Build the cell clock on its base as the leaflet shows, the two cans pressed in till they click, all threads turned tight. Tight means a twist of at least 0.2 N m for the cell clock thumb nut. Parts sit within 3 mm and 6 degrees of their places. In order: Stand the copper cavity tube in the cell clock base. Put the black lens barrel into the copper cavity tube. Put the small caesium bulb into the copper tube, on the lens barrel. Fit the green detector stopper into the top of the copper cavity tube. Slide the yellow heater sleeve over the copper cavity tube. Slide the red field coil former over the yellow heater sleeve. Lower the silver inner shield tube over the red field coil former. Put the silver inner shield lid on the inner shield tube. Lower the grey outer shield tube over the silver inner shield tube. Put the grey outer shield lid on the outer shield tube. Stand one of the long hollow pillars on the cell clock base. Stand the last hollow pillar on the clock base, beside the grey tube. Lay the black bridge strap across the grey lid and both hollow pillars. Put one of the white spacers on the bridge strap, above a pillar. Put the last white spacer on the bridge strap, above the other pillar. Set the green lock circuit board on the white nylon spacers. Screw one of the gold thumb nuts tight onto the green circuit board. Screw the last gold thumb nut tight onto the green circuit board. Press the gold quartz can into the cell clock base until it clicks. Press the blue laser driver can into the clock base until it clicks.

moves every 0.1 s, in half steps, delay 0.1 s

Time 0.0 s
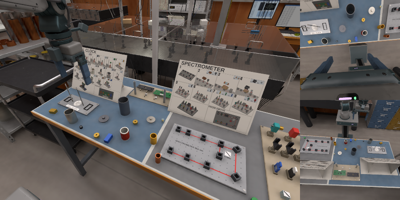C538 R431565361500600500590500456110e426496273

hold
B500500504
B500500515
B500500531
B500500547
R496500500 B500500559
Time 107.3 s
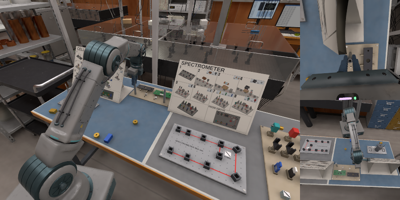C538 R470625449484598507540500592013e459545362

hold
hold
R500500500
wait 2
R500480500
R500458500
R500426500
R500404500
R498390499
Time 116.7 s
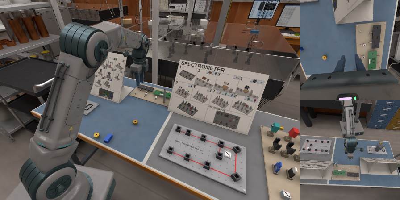C538 R485610426497600502543500590030e456529344

R614512497498500495500
R611512495
R604514496500500496500
R584516496499502497500
R556516498
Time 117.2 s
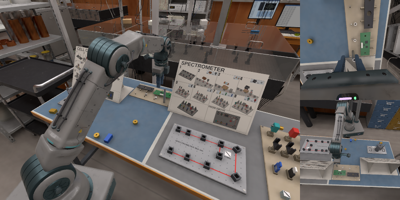C538 R515614425499600500544500590030e471541350

R527508500
R508502502
hold
hold
hold
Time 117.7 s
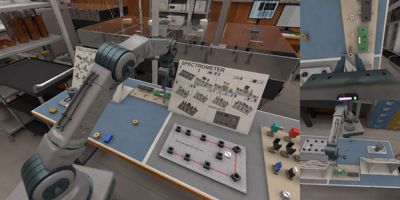C538 R518616425500600500544500590030e472543351

hold
R500510500
R502522501
R503538499
R503542499
R500538500
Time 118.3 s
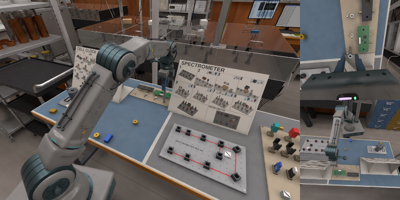C538 R518621425500600500544500590030e473545352

R500528500
R500516500
hold
hold
R500500500500498500479
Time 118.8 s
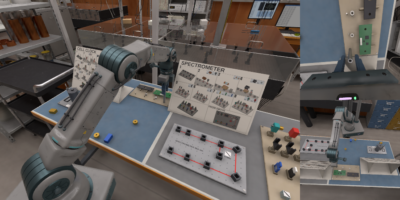C538 R519626425500600500544500590030e474546352

hold
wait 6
R499500502
hold
hold
hold
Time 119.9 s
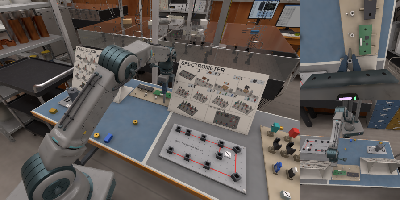C538 R518626426500600500543500590013e474546352

R498482499
R496464498
R487450498
R473448500
R445452500
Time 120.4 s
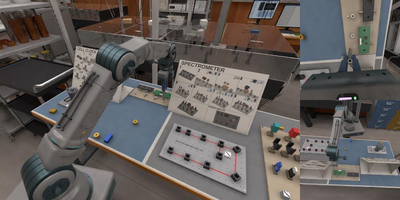C538 R516617426500600500543500590013e471542351

R418456496
R401462495
R393468496
R393474497
R393474496
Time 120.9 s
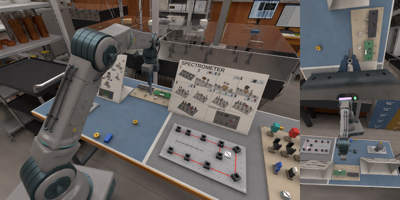C538 R495609425500600500543500590013e461532346

R393474493
R392476495
R391476497
R391478497
R392476495
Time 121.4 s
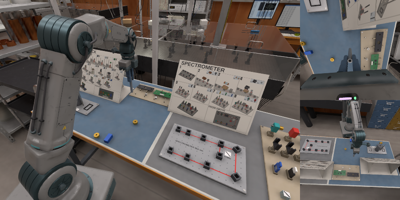C538 R467603424500600500543500590013e448524340

R392476495
R392476495
R392478495499502502500
R391476497
R391476497
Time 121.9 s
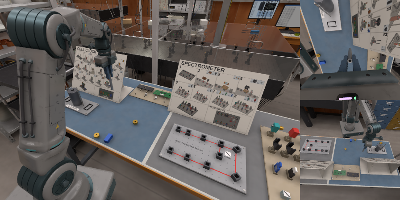C538 R436596422499600500544500590013e436519335

R393476497
R393478496
R392478495
R392478495
R393480497
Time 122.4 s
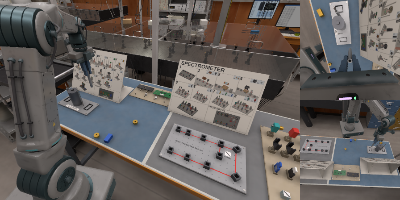C538 R411591421499600500544500590013e429518335

R400484496
R421492498
R445498498
R474500499
R491500500
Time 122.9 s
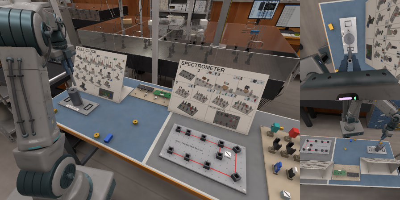C538 R391588420499600500544501590013e423519338

hold
R500500500
R503500499
R509504495
R514510493
R512516494
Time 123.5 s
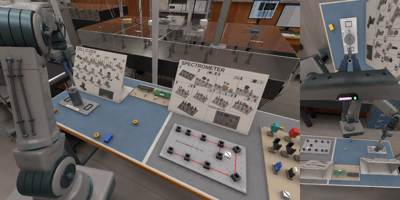C538 R391589420499600500544501590013e423519338

R505522498
R502532501
R500544500
R500554500
R500562500
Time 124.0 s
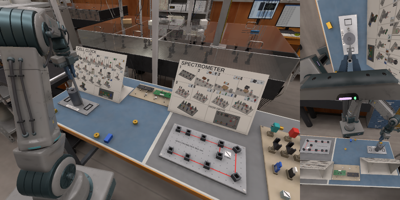C538 R393597419499600500544501590013e424519338

R500564500
R500564500
R500564500
R502564501
R502562501e507514523
